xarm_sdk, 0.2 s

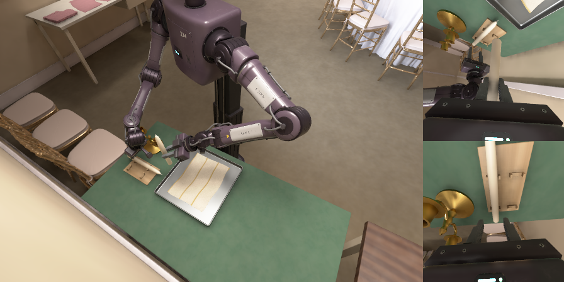R 487 -51 105, 15 -39 -91, 93 36 -1, 44. L 388 154 248, 69 -54 -47, 58 81 -7, 21. Base. Camera 515 716 1026, -34 -50 -80, -79 61 -5
right.set_servo_cartesian([486.7, -51.2, 105.3, -179.7, 24.7, 111.3])
right.set_gripper_position(338)
left.set_servo_cartesian([387.8, 153.5, 247.8, -171.1, 61.4, 152.1])
left.set_gripper_position(159)
base.move(0.0, 0.0, 0.0)

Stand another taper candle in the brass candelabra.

right.set_servo_cartesian([490.0, -41.5, 101.0, -179.9, 24.4, 111.2])
left.set_servo_cartesian([379.2, 158.0, 254.0, -179.1, 62.9, 141.0])
left.set_gripper_position(0)
